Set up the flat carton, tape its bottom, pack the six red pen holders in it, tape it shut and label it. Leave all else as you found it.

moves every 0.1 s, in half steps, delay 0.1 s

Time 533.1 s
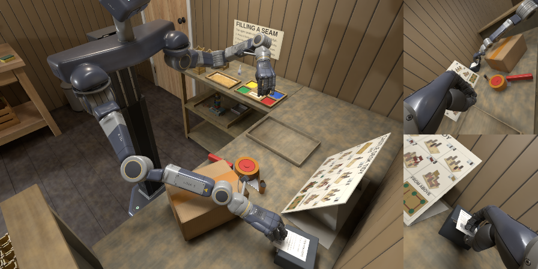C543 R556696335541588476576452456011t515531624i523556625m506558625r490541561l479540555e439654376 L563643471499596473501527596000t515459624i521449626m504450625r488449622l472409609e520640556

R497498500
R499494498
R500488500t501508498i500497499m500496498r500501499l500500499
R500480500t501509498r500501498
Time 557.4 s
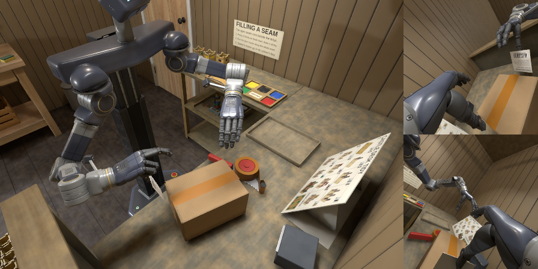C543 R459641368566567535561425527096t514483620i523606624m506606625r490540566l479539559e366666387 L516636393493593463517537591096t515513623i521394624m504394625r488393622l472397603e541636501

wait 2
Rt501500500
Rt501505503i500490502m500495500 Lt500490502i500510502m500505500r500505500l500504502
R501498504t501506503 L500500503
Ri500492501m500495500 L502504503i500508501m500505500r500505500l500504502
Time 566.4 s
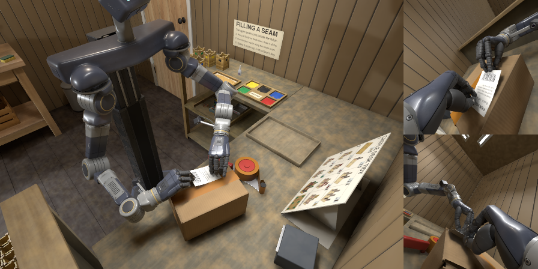C543 R485672380579542544539409517000t516527623i520539621m505539621r490543556l478542551e383683404 L506677389493593463517538591000t515458623i522449625m504451625r487449622l472410609e528661504

L500516503t501495498i499504498
L498516501t501490496i499508497m501503498
L499516498t502488495i499510496m501504498
Lt502489496
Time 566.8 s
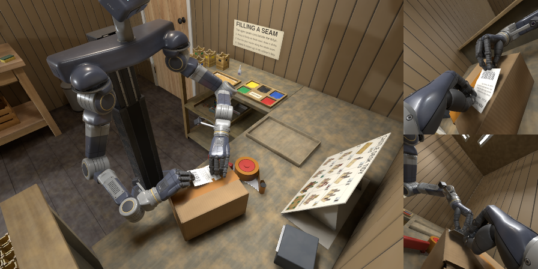C543 R485672381579542544539409517000t516527623i520539621m505539621r490543556l478542551e383683404 L506677389493592463517538591000t515454622i522447626m504450625r487449622l472410609e528661505

L499514498
Li498511496
hold
Rm500498498 Lt502490496
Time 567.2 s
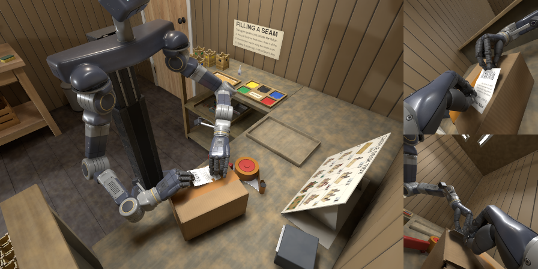C543 R485672381579542544539409517000t516527623i520539621m505539621r490543556l478542551e383683404 L506678389493592462517538591000t515453622i522447626m504451624r487449622l472410609e528661505

hold
hold
Rm500498499
hold
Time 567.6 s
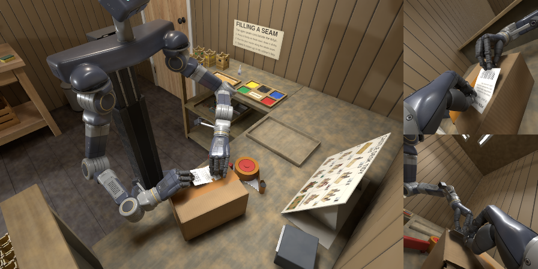C543 R485672381579542544539409517000t516527623i520539621m505539620r490543556l478542551e383683404 L506678389493592462517538591000t515453622i522447626m504451624r487449622l472410609e528661505

hold
Rt500503499
Rt500501500m500499500
Rt500499500i500501500m500501500
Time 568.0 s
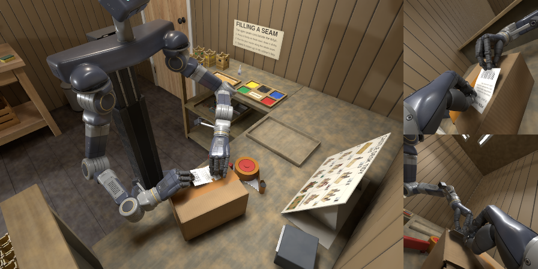C543 R485672381579542544539409517000t516526623i520538621m505539621r490543556l478542551e383683404 L506678389493592462517538591000t515453622i522447626m504451624r487449622l472410609e528661505

Rt500498500i501503501m500503500
Rt500497500i501505502m500505500
Rt500496500i501506502m500507501
Rt500495501i502517503m500515503r500499504l500499504
